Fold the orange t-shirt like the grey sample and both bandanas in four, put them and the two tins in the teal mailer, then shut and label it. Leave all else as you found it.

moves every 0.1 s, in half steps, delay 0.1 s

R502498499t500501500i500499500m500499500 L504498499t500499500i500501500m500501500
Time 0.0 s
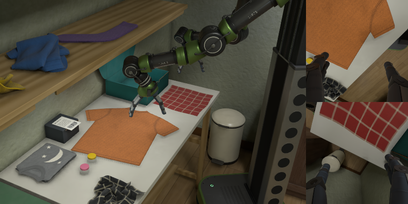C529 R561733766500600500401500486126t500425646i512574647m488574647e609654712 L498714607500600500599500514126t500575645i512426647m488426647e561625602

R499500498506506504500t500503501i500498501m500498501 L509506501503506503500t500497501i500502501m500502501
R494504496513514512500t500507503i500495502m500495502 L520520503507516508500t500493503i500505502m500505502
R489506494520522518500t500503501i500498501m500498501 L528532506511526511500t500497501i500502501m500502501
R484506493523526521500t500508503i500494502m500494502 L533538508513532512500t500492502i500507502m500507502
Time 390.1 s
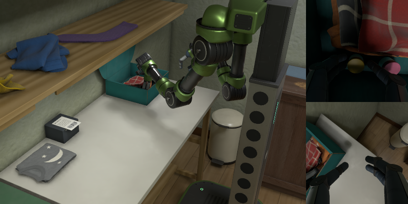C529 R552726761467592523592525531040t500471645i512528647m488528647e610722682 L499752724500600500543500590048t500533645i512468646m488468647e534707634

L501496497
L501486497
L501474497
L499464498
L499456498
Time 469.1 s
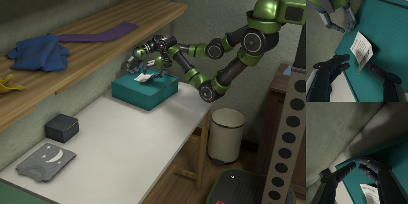C529 R469729749450582472571558540004t500489646i512510646m488510647e592688743 L498721723435572525575566507033t500526646i512475646m488475646e577708654

hold
Ri500504502
hold
R504498499 Lt500502501m500501500
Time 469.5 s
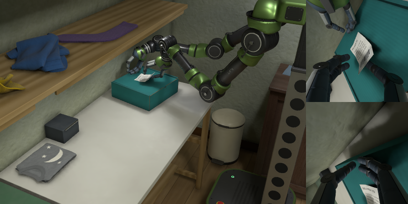C529 R469729749450582472571558540004t500489646i512510646m488510647e592688743 L498721723435572525575566507034t500527645i512475646m488475646e577708654

R508490499 L502502499499504503500t500498500i500502500m500502500
R517476500 L504504500495510509500t500494499i500505499m500505499
R525472499497494503500i500503501m500499500 L510506503489516515500t500491498i500506499m500506499
R532474494494484507500i500499500 L512508504486520519500t500494499m500504499
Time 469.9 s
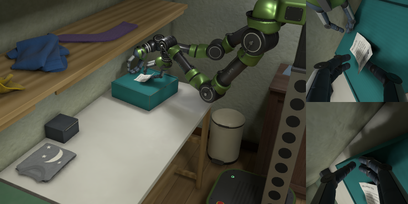C529 R470728749450582472571558540006t500489646i512513648m488511647e593689743 L498722723434571526574567504028t500523645i512478646m488478646e577708654

R536482492493478509500i500497499 L513510506483522522500t500497499m500503499
R537486490491474510500 L512514504482522524500t500504502i500499501m500499501
R538488492492472512500i500498499 L512514504482522524500t500501501i500500501m500500501
R539490489490472513500 L512512502484520524500t500497500i500502500m500502500
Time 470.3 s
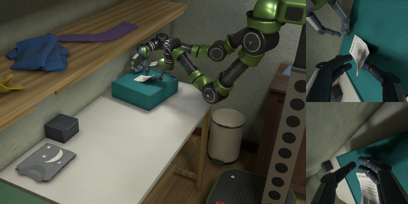C529 R476725748450578463563563545004t500489646i512511647m488510647e596692744 L500723724429565528564576488024t500521645i512480646m488480646e581710653

R539490489490472513500 L509510501490514519500t500493498i500505499m500505499
R539490489489472511500 L508508499495508515500t500501501i500499500m500499500
R539488489491470510500 L506506500499502509500t500504502
R537490490491472510500 L506504498t500506502i500497501m500497501
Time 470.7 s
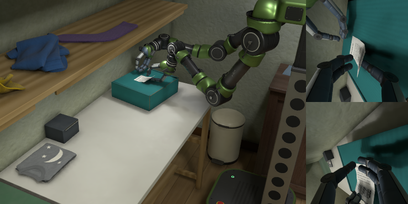C529 R481723747451573452553569550004t500489646i512510647m488510647e597692747 L501725724425559529556580479017t500517644i512483646m488483646e585712652

R529492493493478509500 L504502499t500504501
R517494495 L504500499501500502500
hold
hold
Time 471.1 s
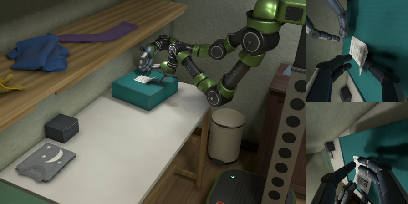C529 R486722745454568443542573554004t500489646i512510647m488510647e597691749 L501726724424558529554582479026t500523646i512480647m488480647e586712651

L502498499
Lt500499500
hold
hold
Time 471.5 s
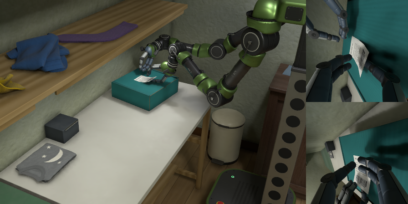C529 R486722745455568442542573554004t500489646i512510647m488510647e597691749 L501726724424557530553582479026t500523646i512480647m488480647e586713651

Lt500499499
R502500493
R497510475503498497500
R495520459505496496500
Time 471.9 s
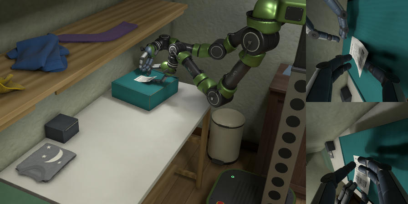C529 R486722745455568442542573554004t500489646i512510647m488510647e597691749 L501726724424557529553582479025t500522645i512480647m488480647e586713651

R493526445507494495500
R494526447507494495500
R496526457505496496500
R498522473
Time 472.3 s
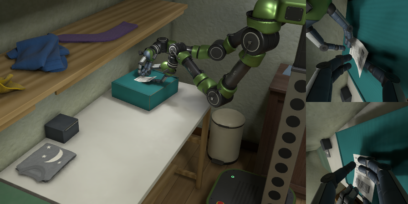C529 R485726738458571443542571557004t500489646i512510647m488510647e596691746 L501726724424557529553582479025t500522645i512480647m488480647e586713651

R499518487
R502514495
hold
Rm500501500
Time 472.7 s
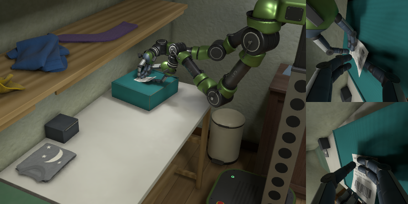C529 R485729735459572444542570558002t500489646i512508646m488508647e595691745 L501726724424557529553582479025t500522645i512480647m488480647e586713651

Ri500503501m500502500
hold
Ri500504501
Rm500503501
Ri500505501
Li500499500m500499500
R501504497i500506502m500504501 L499498498505496491500
R501506497 L496498495512490482500t500502500i500498500m500498500
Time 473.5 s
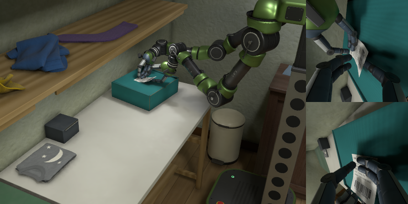C529 R485730735459572444542569558002t500489646i512508646m488509646e595691745 L501726724424557529553582479025t500522645i512480647m488480647e586713651

Ri500506502 L493498494518484474500
Ri500506502 L493498492518482469500i500498500m500498500
L494498491517480467500
Ri500507502m500504501 L493498492517478467500t500502500i500498500m500498500
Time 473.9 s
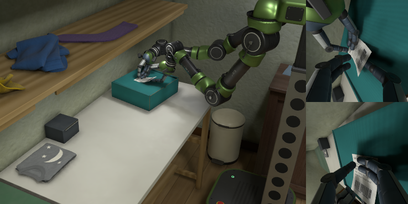C529 R485730735459572444542569558003t500489646i512508646m488509646e595691745 L501726724429564529564576490028t500523645i512478647m488478647e583711651

L493500492517478467500
L493502492515476468500t500502500i500498500m500498500
L494500491515476468500
Ri500507503 L494500491513476469500t500502500i500498500m500498500
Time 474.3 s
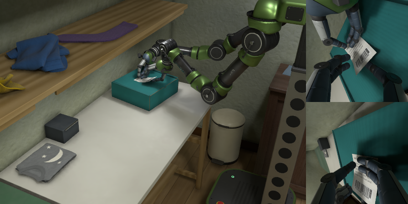C529 R485729735459572444542569558003t500489646i512509646m488510646e595691745 L500726722438573527577563506032t500525645i512476647m488476647e578709652

L494502491513476469500
Rm500504502 L494502491512474470500t500502500i500498500m500498500
Ri500507502 L496504491509472468500
L496504491507472469500t500502500i500498500m500498500
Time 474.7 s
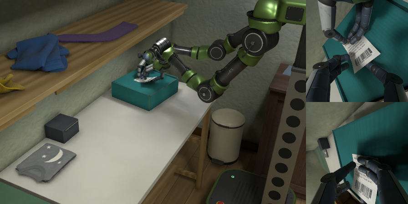C529 R485729735459572444542569558004t500489646i512510647m488510647e595691745 L499726721448582525585548522036t500527645i512474647m488474647e574707652

Rm500503501 L496502491508472471500
L498504490506472472500
L499502492505478479500
Ri500507501
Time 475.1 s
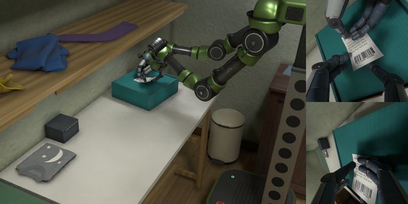C529 R485729735459572444542569558004t500489646i512510647m488510647e595691745 L499727720459589521587531538039t500529645i512472647m488472647e570705652

L499500498502494495500
Rm500502500
hold
hold
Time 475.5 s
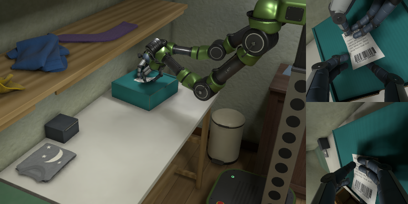C529 R485729735459572444542569558004t500489646i512509646m488510647e595691745 L499728719462590520586526543040t500529645i512472647m488472647e569704652

Ri500508502
hold
hold
L499500498
hold
Ri500508503
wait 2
Ri500508502 L506500498
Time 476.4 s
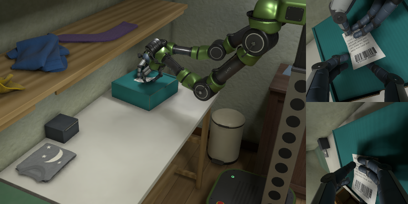C529 R485729735459572444542569558004t500489646i512510647m488510647e595691745 L498728719463590520586526543040t500529645i512472647m488472647e569704652

L509500494
L512498493
L512498491
Rm500502501 L512498491
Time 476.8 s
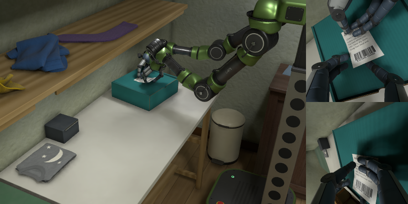C529 R485729735459572444542569558004t500489646i512510647m488510647e595691744 L500728718463590520586526543040t500529645i512472647m488472647e569705651

L512498491
hold
hold
hold
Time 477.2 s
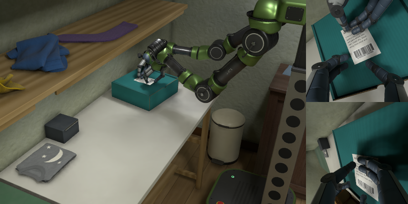C529 R485729735459572444542569558004t500489646i512510647m488510647e595691745 L501728717463590520586526543040t500529645i512472647m488472647e571706650

L502500499
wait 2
Ri500509502 L506488493503498501500t500502500i500498500m500498500
L513478489508496503500t500504500i500496500m500496500
L519470484510494504500m500496500
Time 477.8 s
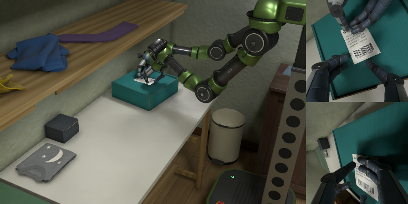C529 R485729735459572444542569558004t500489646i512510647m488510647e595691745 L502727717462590521586526544040t500529645i512472647m488472647e571706650

L525470481513492506500t500503500i500496500m500496500
L532476479518490508500t500504500i500496500m500496500
L542482475523488510500t500504500i500496500m500496500
L550488474529484512500t500505500i500495500m500495500
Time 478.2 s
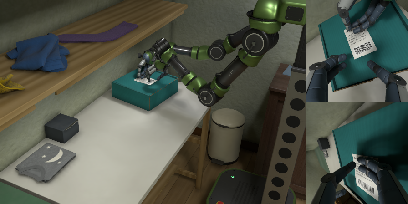C529 R485729735459572444542569558004t500489646i512510646m488510647e595691745 L505722714459587525583525549049t500534645i512467647m488467647e575710646

L557492471529484512500
Rm500501500 L560494472529484512500t500505500i500495500m500495500
L560496472529484512500
Ri500509503 L560502472531484513500t500505500i500495500m500495500
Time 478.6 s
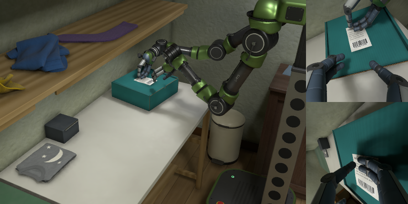C529 R485729735459572444542569558004t500489646i512510646m488510647e595690745 L514721710450579534577523560059t500539645i512462647m488463647e588717637

L557510475531484513500
L554526479534482515500t500507500i500493500m500493500
L549540483536480516500t500504500i500496500m500496500
L543554485539480517500t500507500i500492500m500492500
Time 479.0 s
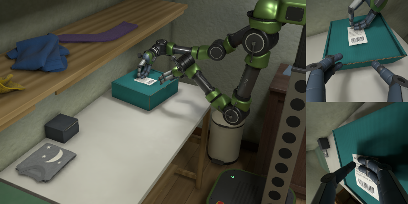C529 R485729735459572444542569558004t500489646i512510647m488510647e595690745 L523722706440568542569517570070t500544645i512457647m488457647e605722625

L536560488537480518500t500503500i500496500m500496500
Ri500508502 L525564492529484514500t500507500i500493500m500493500
L514564497523486510500t500504500i500496499m500496499
L505560502518490508500t500506500i500494499m500494499
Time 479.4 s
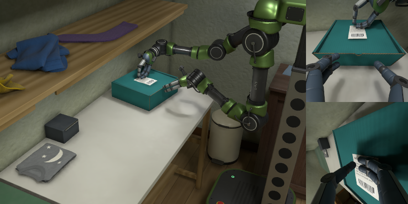C529 R485729735459572444542569558004t500489646i512510647m488510647e595690745 L529731705430553547560507580083t500550645i512450647m488451647e622722611

L498558505516492507500i500496500m500496500
L494552507514492507500t500506500i500495500m500494500
L491548510511494506500t500504500i500496500
L487540511509496505500
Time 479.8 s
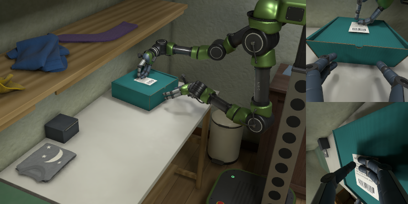C529 R485729735459572444542569558004t500489646i512510647m488510647e595690745 L529740706425545548555502584095t500557645i512444647m488444647e626721607

L484532513m500499500
L480522514
Ri500507502m500500501 L478514515
L484508513
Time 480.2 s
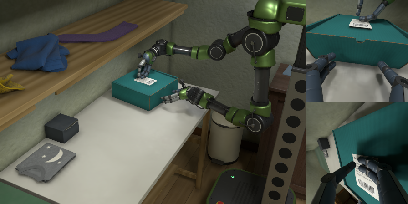C529 R485729735459572444542569558004t500489646i512510647m488510647e595690745 L526746707423542548553500585100t500559645i512442646m488442646e625721609

hold
hold
Rm500501500
hold
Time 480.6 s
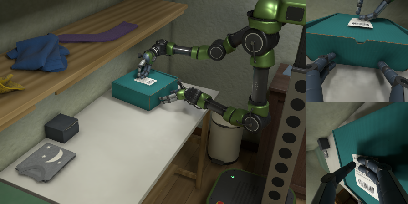C529 R485729735459572444542569558004t500489646i512510647m488510647e595690745 L524748709423542548553500585100t500559645i512442646m488442646e623722610

Ri500508501m500501499
R505508496500498500500
R510506492500494500500
R520504486498492501500
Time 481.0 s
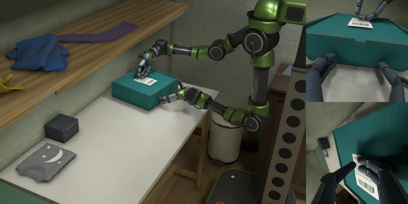C529 R485729735459572444542569559003t500489646i512509646m488509646e595690745 L524748709423542549553500584100t500559645i512442646m488442646e623722610

R532504477
R542506470i500508503
R548508468
R549508467499500498500m500501501
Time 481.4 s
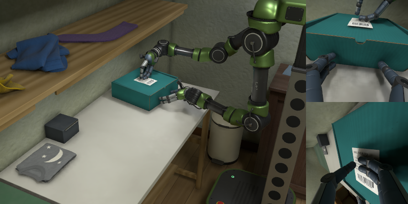C529 R489729732460572443540570560005t500489646i512511647m488510646e598694743 L524748709423542549554500584100t500559645i512442646m488442646e623722610

R549508467i500506502
R549510466i500505502
R548508468
R541508473
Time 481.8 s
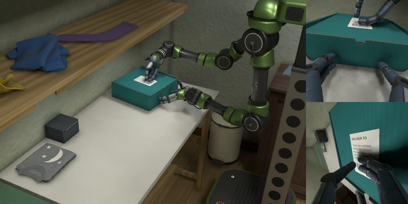C529 R495730727461572443540569560005t500489646i512511647m488510647e605702739 L524748709423542549554500584100t500559645i512442646m488442646e623722610

Rm500499500
R511500489i500505501
R498490494
R494484496
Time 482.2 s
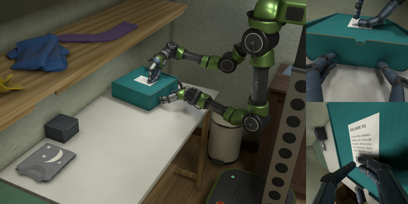C529 R500730724461572443540569560004t500489646i512510647m488510647e610706737 L524747709423542549554500584100t500559645i512442646m488442646e623722610

R494486496
Ri500499500
Ri500496499
hold
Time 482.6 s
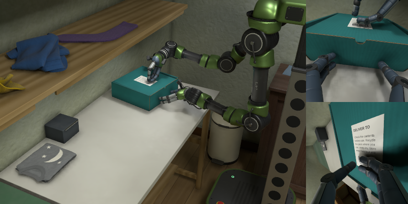C529 R499728724461572443541569560006t500489646i512514648m488510647e609705737 L524748709423542549554500584100t500559645i512442646m488442646e623722610

Ri500497499
Ri500498499
hold
R501498502
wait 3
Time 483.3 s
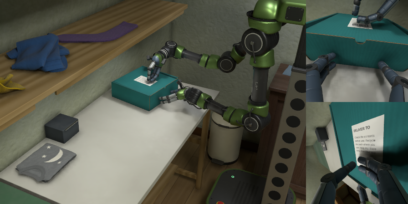C529 R499728724461572443540569560004t500489646i512510647m488510647e609705737 L524748709423542549554500584100t500559645i512442646m488442646e623722610

R496504484
R493510471
R491514467
R490514476
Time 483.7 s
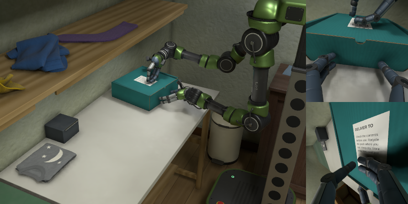C529 R498729721461572443540569560004t500489646i512510647m488510647e609705736 L524748709423542549554500584100t500559645i512442646m488442646e623722610

R481510495
R468504513
R458502525m500501500
R454500531i500503501
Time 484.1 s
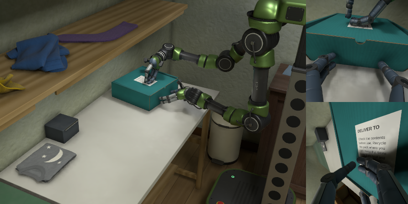C529 R494730721461572443540569560002t500489646i512508646m488509647e606703736 L524747709423542549553500585100t500559645i512442646m488442646e623722610

R454500531
R455500533i500504502
R453500534i500505502m500503500
R458500534
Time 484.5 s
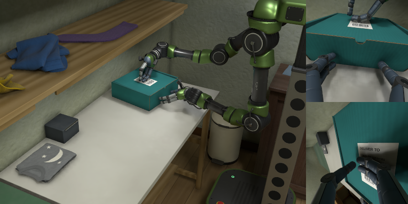C529 R487730725461572442540569560002t500489646i512507646m488508646e598695740 L524748709423542549554500584100t500559645i512442646m488442646e623722610

R478502537i500506502
R504502542m500503501
R522502545
R531502546i500506502m500504502
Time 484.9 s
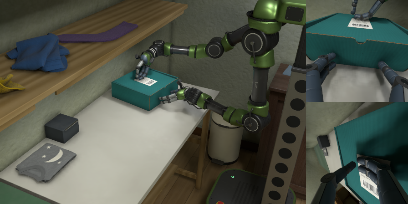C529 R482730731461572443540569560002t500489646i512508646m488509646e591687744 L524748709423542549554500584100t500559645i512442646m488442646e623722610

R533504545i500507502
R535504540
R540506521
R546506497
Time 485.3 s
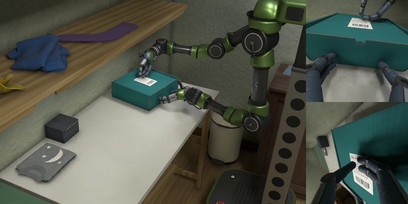C529 R487729738461572443540569560004t500489646i512509647m488510647e594689747 L524748709423542549553500584100t500559645i512442646m488442646e623722610

R549506478i500506501
R552506469
R553506466i500506501
R552508464
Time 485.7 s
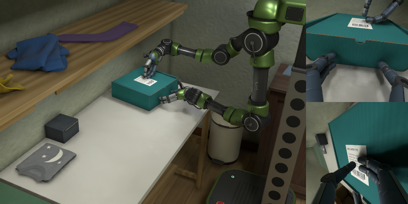C529 R494730736461572443540569560004t500489646i512510647m488511647e602697744 L524748709423542549554500584100t500559645i512442646m488442646e623722610

R552508464
R551506465
R540504476
R527498487m500501500
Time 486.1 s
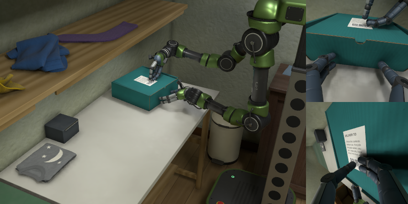C529 R502730731461572443540569560005t500489646i512510646m488511647e610705740 L524748709423542549554500584100t500559645i512442646m488442646e623722610

R520486501
R519472510
R521462515i500502501m500499500
R521460515i500497500
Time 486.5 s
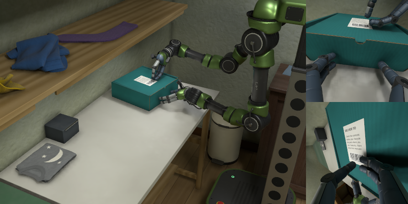C529 R505727731461572443540569560007t500489646i512515648m488512647e613707739 L524748709423542549554500584100t500559645i512442646m488442646e623722610

R517470510i500495499m500498500
hold
hold
hold
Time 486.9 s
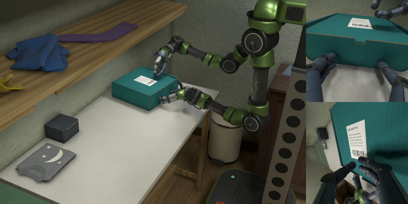C529 R508723733461572443540569560004t500489646i512511647m488510647e614708740 L524748709423542549554500584100t500559645i512442646m488442646e623722610

hold
R512486508498502501500t500497500i500502500m500503500 L499498503500498500500
R521476515498506501500t500496500i500503500m500504500 L498500505
R528468521499508503500t500495500i500505500m500505500 L495498509
R530464522499510503500t500497500i500503500 L496498510500496500500
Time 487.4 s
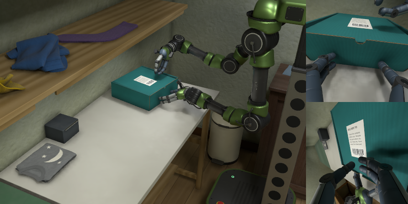C529 R510721734460572443541570558009t500486646i512512647m488512647e615708740 L524748710423542548553500585100t500559645i512442646m488442646e622722611

R533466523499510503500t500495500i500505500m500505500 L493498514
R537468522498510501500t500497500 L491500516500496500500
R542472520499512503500t500495500i500506500m500506500 L490500519500494500500
R549478519499514503500t500497500i500503500m500503500 L490500523500494500500
